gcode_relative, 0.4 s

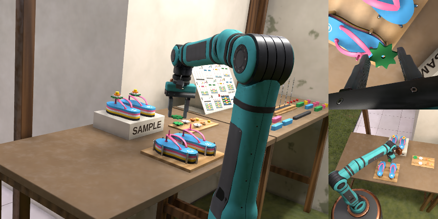R 539 -146 141, 0 -1 -100, 44 90 0, 48. Camera -636 732 526, 80 -55 -25, -54 -83 11

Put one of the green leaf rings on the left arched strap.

G91 G1 X-45.1 Y53.3 Z-9.2 A0.0 B0.0 C0.0 S38.1
